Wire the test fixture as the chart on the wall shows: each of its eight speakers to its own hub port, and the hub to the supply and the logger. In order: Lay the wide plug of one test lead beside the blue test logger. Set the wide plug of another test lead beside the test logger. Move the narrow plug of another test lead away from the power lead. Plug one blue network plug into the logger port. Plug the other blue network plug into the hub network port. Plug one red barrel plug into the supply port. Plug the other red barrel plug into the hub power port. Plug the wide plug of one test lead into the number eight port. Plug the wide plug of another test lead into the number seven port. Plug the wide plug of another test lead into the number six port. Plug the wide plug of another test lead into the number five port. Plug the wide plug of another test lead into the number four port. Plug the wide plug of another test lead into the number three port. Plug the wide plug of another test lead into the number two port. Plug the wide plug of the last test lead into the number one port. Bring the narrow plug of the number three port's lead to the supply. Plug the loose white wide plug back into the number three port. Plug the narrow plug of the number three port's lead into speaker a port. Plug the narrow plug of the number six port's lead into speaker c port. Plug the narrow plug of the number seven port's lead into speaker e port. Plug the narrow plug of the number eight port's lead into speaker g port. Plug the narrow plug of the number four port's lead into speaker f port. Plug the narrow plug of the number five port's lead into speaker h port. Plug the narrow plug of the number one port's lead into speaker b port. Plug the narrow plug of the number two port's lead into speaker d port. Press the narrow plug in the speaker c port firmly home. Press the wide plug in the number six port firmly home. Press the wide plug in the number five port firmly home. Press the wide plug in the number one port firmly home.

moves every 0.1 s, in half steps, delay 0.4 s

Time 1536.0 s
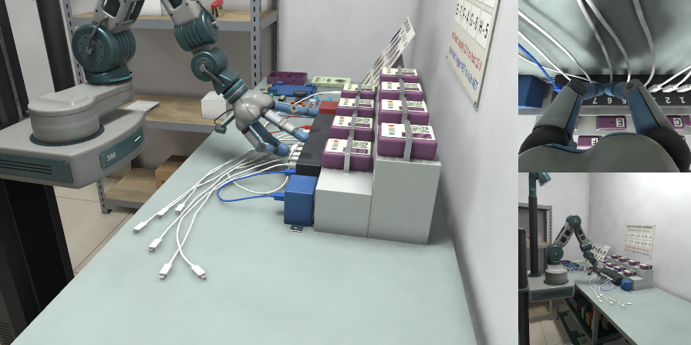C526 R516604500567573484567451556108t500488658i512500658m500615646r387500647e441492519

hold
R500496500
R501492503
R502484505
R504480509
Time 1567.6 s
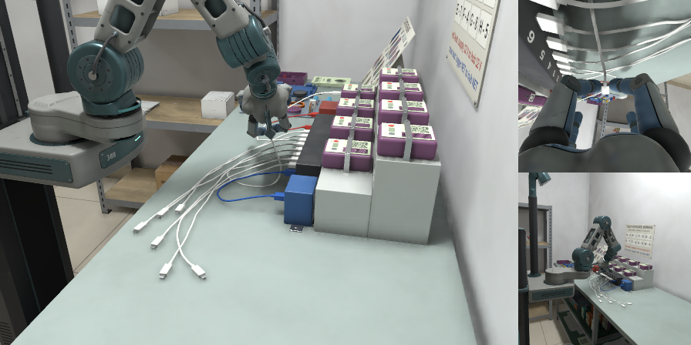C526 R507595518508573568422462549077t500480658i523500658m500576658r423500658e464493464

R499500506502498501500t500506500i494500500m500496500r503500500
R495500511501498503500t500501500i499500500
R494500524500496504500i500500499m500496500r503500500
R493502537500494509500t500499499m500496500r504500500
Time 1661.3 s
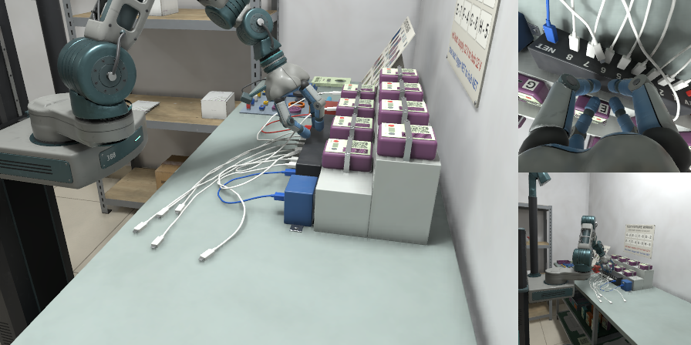C526 R531593504549585483558483580027t500477657i522500658m500524658r477500658e452493486

hold
hold
hold
hold
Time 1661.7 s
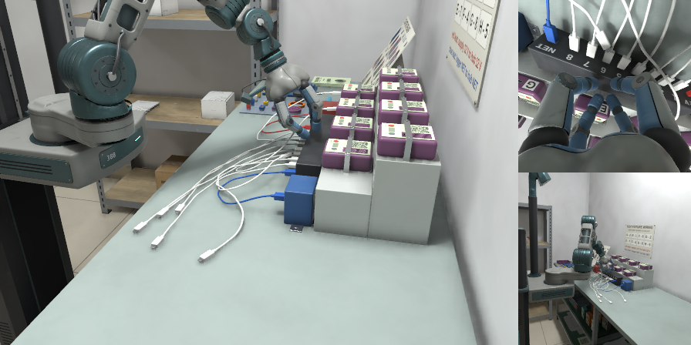C526 R531593504549585483558483580022t500474658i526500658m500515658r487500658e452493486

R500498500503502504500
R503496499505506507500
R506494496507512513500
R507494495510516516500
R507492495512520520500
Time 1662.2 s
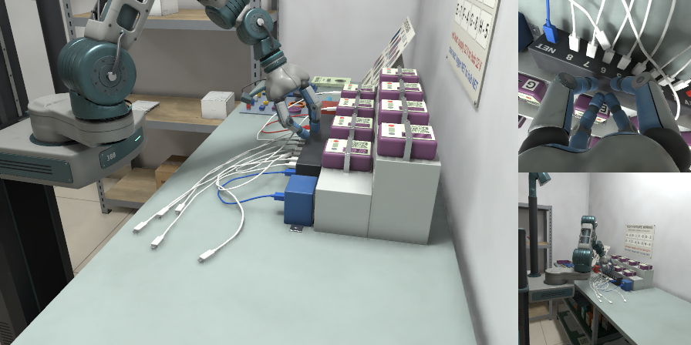C526 R531593504549585483558483580020t500474658i526500658m500513658r488500658e452493486

R508490493516522522500
R510490494516522522500
R510492494516520522500
R507492495517518520500
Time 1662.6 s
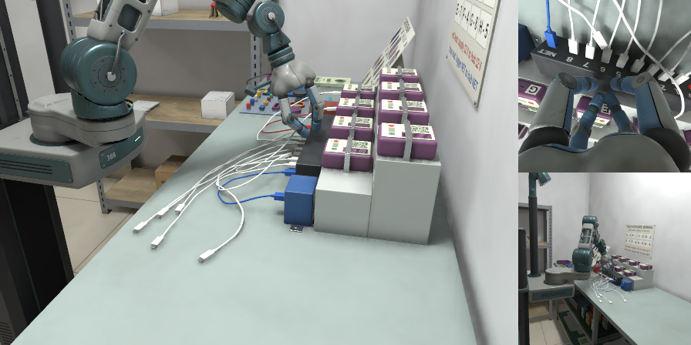C526 R532592503537592484569485571020t500474658i527500658m500513658r488500658e455494485

R506492492516516517500
R505494494512512511500
R504496497508508506500
hold
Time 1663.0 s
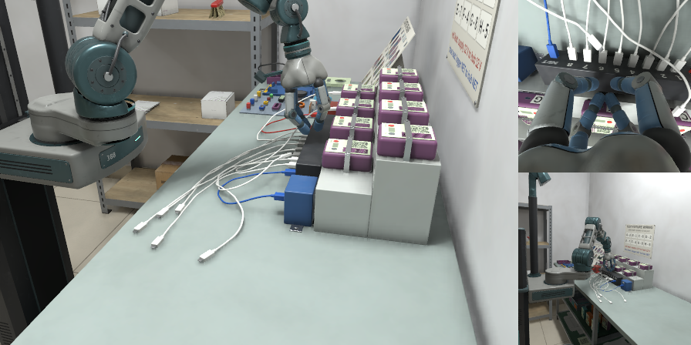C526 R533590502520598491581489558020t500474658i527500658m500513658r488500658e461495482

hold
R501500498502500501500
hold
hold
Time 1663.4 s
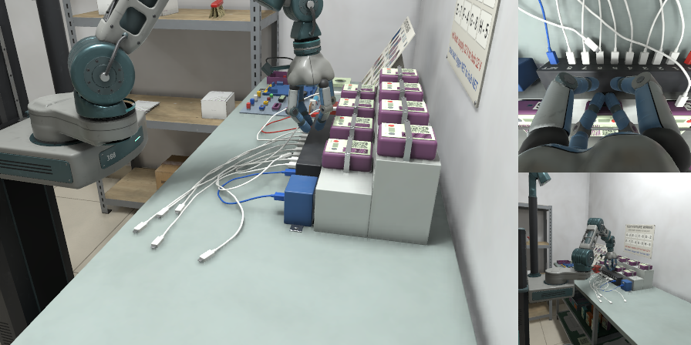C526 R534589501514599496585490552020t500474658i527500658m500513658r488500658e463496480

R490496497m500512500r487500500
R478490495m500514500r486500500
R463480490
R451476486500498500500
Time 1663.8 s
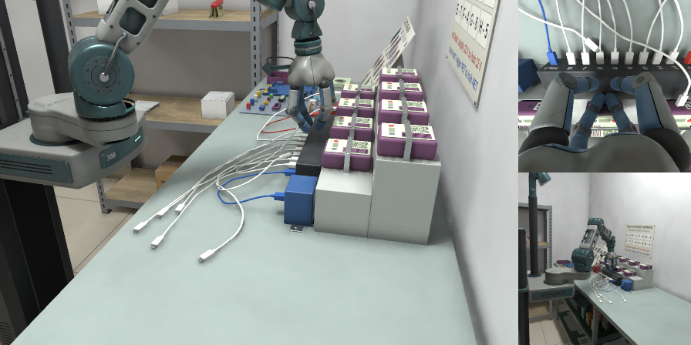C526 R534589501513599497585490552020t500474658i527500658m500513658r488500658e463496480

R446478482498492499500
R450486479498484499500
R459498475499474497500
R464506473500466496500
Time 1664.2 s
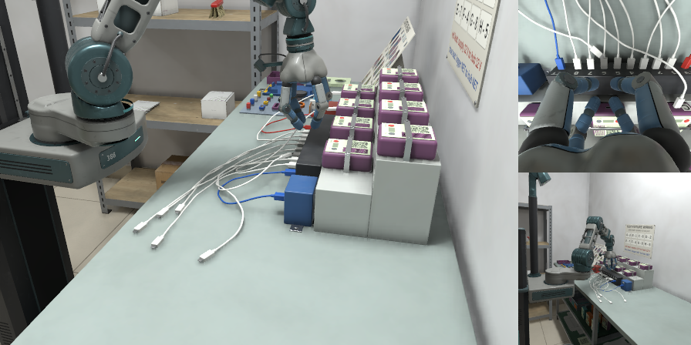C526 R527586499514599497585490552033t500474658i527500658m500526658r475500658e456492477

R468510470501462494500
R470512471499462493500
R470514471501462494500
R470512471501462494500
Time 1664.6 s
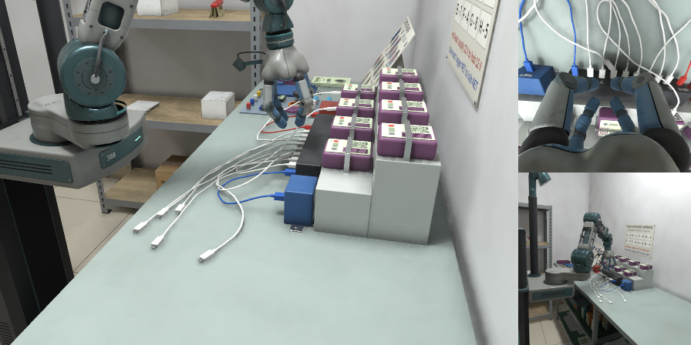C526 R517585494517599499574488566034t500474658i527500658m500527658r474500658e446488470

R469512468501462494500
R468512470503462495500
R470512471503462495500
R471512469503462495500
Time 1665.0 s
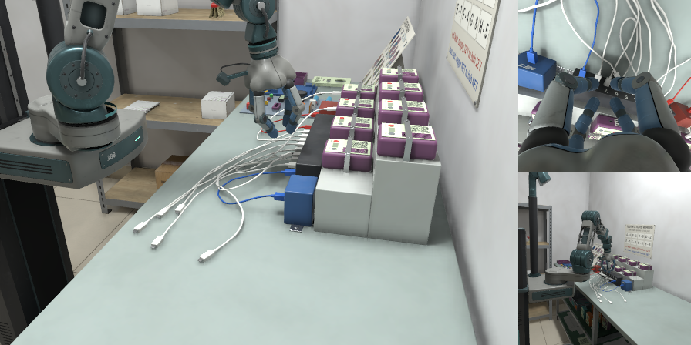C526 R512587489521598504554485583034t500474658i527500658m500527658r474500658e440487465

R472512472503464495500
R473510473505468496500
R479508480505474496500
R487506486504482497500
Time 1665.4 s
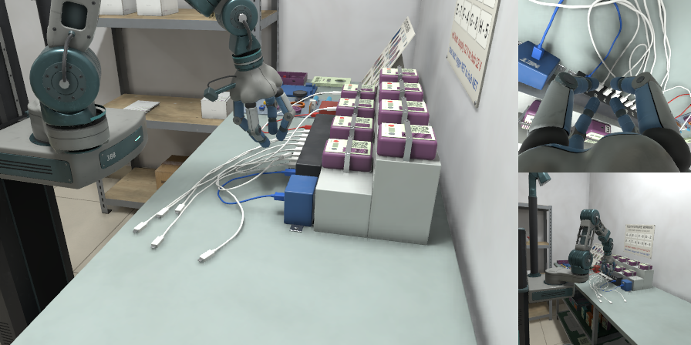C526 R505590483524596512528482594034t500474658i527500658m500527658r474500658e434486459

hold
R499500497500498500500
hold
hold
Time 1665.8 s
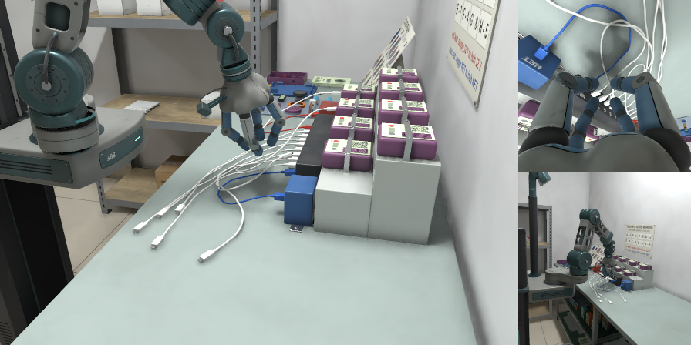C526 R500592478524595520506478597034t500474658i527500658m500527658r474500658e429485454

R500506500501500498500
R499516497505498494500
R498528495510494489500
R499536493514492485500
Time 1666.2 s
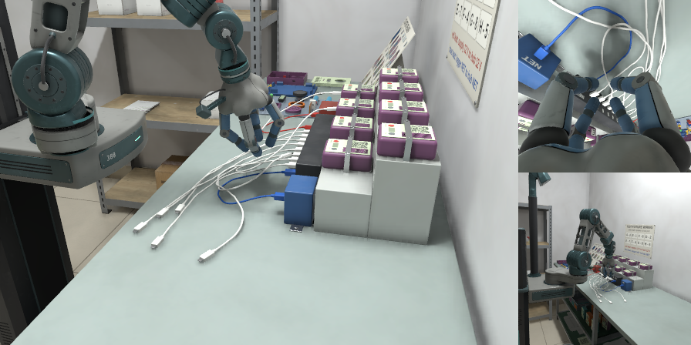C526 R500592477524595520504478598034t500474658i527500658m500527658r474500658e429485454

R499544493518492482500e516522472
R497546492521492481500
R495542493518492482500
R498538495514494487500
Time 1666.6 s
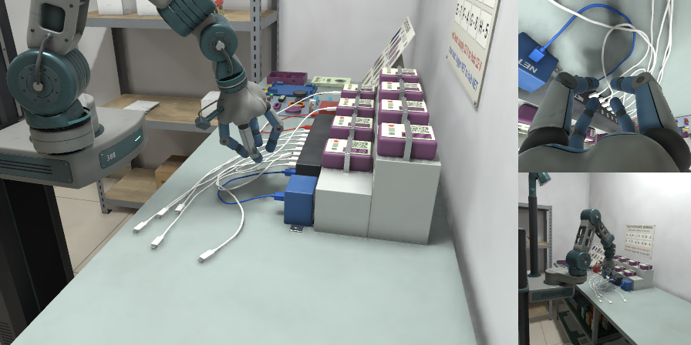C526 R500596477528592526499473596034t500474658i527500658m500527658r474500658e430486453

R499532497508496493500
R499524497505498496500
R500520500
R500518500
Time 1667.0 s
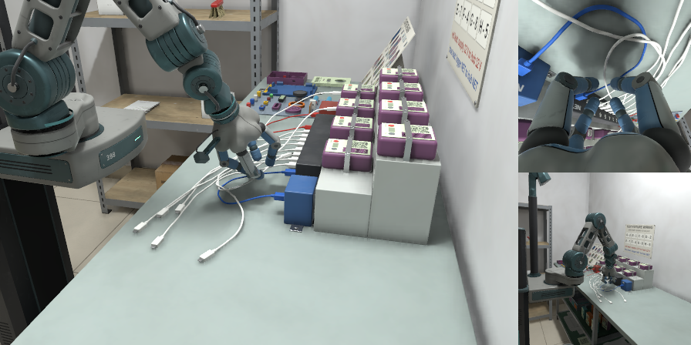C526 R500605476537584539490462592034t500474658i527500658m500527658r474500658e434491447

R500512500
R500508500
hold
hold
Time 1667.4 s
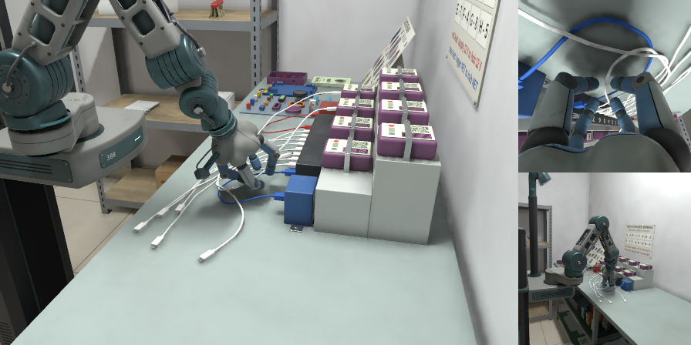C526 R500611476539582542488459591034t500474658i527500658m500527658r474500658e440496444

hold
R500498500
R500496500
R500496500
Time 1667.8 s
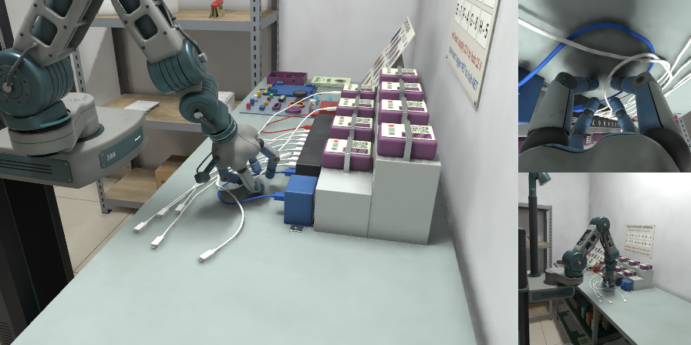C526 R500612476539582542488460591034t500474658i527500658m500527658r474500658e441496444

R498496499
hold
hold
hold
Rt500508501i495500501
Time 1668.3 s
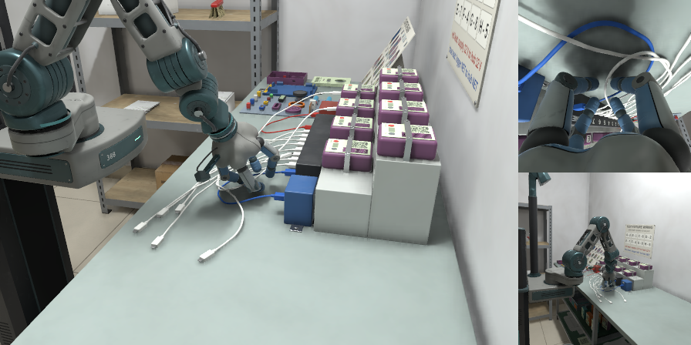C526 R500611476539582542488460591034t500474658i527500658m500527658r474500658e440496444

Rt500507501r500500499
Rt500507501i495500500
Rt500509499i495500500
Rt500511498i495500500
Ri495500500
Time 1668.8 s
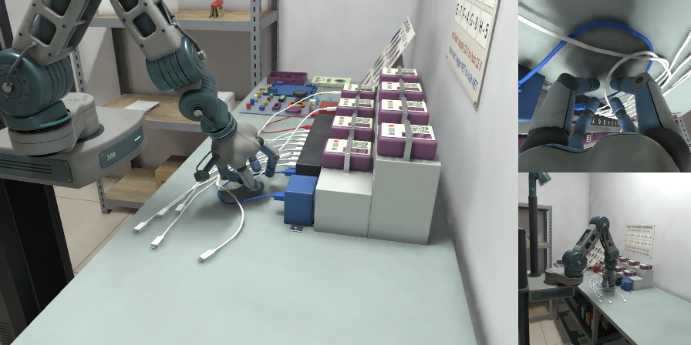C526 R500611476539582542488460591028t500479659i523500659m500527658r474500658e440496444

Ri494500500
Ri494500498
Ri492500498
Ri493500497
